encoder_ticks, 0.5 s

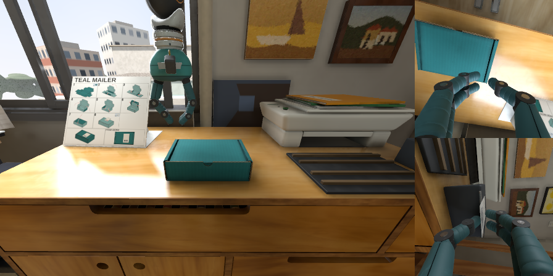R joints -18 49 22 97 -17 10 70, 423 -601 80, 99 -7 -9, 9 0 100, 7, tips 0 -13 145, 12 10 147, -12 11 147. L joints 138 24 -147 75 -19 51 128, 553 79 134, 2 0 -100, -16 99 -1, 14, tips 0 16 146, 12 -14 146, -12 -15 146. Torso joints 464. Base. Head 0 23. Camera 200 0 228, 92 0 -39, 0 -100 0
1839,2602,2299,3157,1858,2166,2850,7,0,-13,145,12,10,147,-12,11,147,3613,2326,374,2904,1833,2625,3503,14,0,16,146,12,-14,146,-12,-15,146,464,0,0,2048,2048,2309

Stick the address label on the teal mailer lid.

1780,2661,2336,3233,1894,2111,2887,0,0,-9,145,12,5,146,-12,6,146,3612,2326,374,2903,1833,2626,3503,14,0,17,146,12,-15,146,-12,-15,146,464,0,0,2048,2047,2308
